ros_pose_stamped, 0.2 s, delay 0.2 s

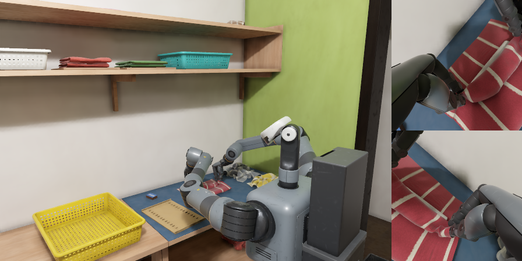R 656 -317 53, 4 -1 -100, 100 -8 4, 0, tips 15 38 125, 24 51 125, 6 51 125, -13 48 121. L 691 -153 51, -10 2 -99, -90 42 10, 0, tips 17 -37 124, 24 -52 125, 6 -50 126, -13 -48 121. Base. Camera -389 834 663, 72 -67 -20, -69 -73 -2
right_pose: {position: {x: 0.6564, y: -0.3167, z: 0.0526}, orientation: {x: 0.734, y: 0.679, z: 0.011, w: 0.015}}
right_gripper: {position: 0.0000}
right_thumb: {thumb_x: 0.0155, thumb_y: 0.0383, thumb_z: 0.1249}
right_index: {index_x: 0.0238, index_y: 0.0505, index_z: 0.1249}
right_middle: {middle_x: 0.0056, middle_y: 0.0507, middle_z: 0.1253}
right_ring: {ring_x: -0.0127, ring_y: 0.0479, ring_z: 0.1206}
left_pose: {position: {x: 0.6908, y: -0.1530, z: 0.0510}, orientation: {x: 0.536, y: -0.843, z: -0.035, w: 0.037}}
left_gripper: {position: 0.0000}
left_thumb: {thumb_x: 0.0168, thumb_y: -0.0375, thumb_z: 0.1242}
left_index: {index_x: 0.0239, index_y: -0.0516, index_z: 0.1253}
left_middle: {middle_x: 0.0056, middle_y: -0.0496, middle_z: 0.1257}
left_ring: {ring_x: -0.0126, ring_y: -0.0480, ring_z: 0.1212}
base: {forward: 0.0000, left: 0.0000, turn_left: 0.000}

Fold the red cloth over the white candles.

right_pose: {position: {x: 0.6722, y: -0.3195, z: 0.0476}, orientation: {x: 0.735, y: 0.675, z: 0.041, w: 0.048}}
right_thumb: {thumb_x: 0.0179, thumb_y: 0.0564, thumb_z: 0.1191}
right_index: {index_x: 0.0229, index_y: 0.0406, index_z: 0.1212}
right_middle: {middle_x: 0.0056, middle_y: 0.0457, middle_z: 0.1228}
right_ring: {ring_x: -0.0126, ring_y: 0.0481, ring_z: 0.1209}
left_pose: {position: {x: 0.7010, y: -0.1545, z: 0.0472}, orientation: {x: 0.536, y: -0.844, z: -0.022, w: 0.021}}
left_thumb: {thumb_x: 0.0181, thumb_y: -0.0535, thumb_z: 0.1185}
left_index: {index_x: 0.0229, index_y: -0.0413, index_z: 0.1214}
left_middle: {middle_x: 0.0056, middle_y: -0.0428, middle_z: 0.1221}
left_ring: {ring_x: -0.0131, ring_y: -0.0479, ring_z: 0.1212}
